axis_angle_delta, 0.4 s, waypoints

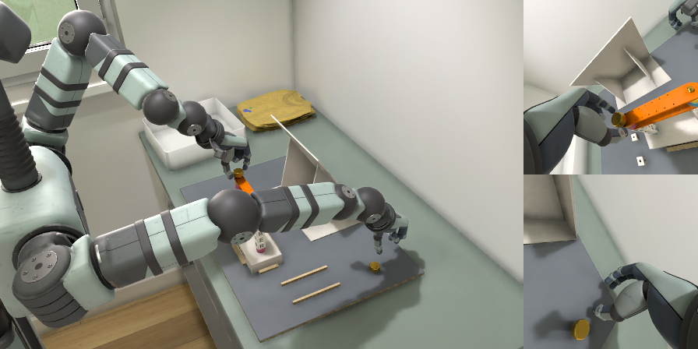R 732 -181 814, 0 0 -100, 96 29 0, 39, tips 12 13 105, 20 65 105, 5 65 105, -8 34 55. L 477 56 959, 0 1 -100, -93 -36 0, 19, tips 13 -17 104, 13 -62 105, 5 -36 62, -8 -34 55. Base. Camera 186 -862 1629, 29 76 -58, 91 -40 -7

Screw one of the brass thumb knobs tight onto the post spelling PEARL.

right position: 0.0 0.0 0.0; gripper: 3.9; thumb: 0.0 0.0 0.0; index: 0.0 0.0 0.0; middle: 0.0 0.0 0.0; ring: 0.0 0.0 0.0
left position: 0.0 -0.2 0.0; rotation: 0.00 0.00 1.00 33.4; gripper: 1.9; thumb: 0.0 0.0 0.0; index: 0.0 0.0 0.0; middle: 0.0 0.0 0.0; ring: 0.0 0.0 0.0
base: 0.0 0.0 0.0
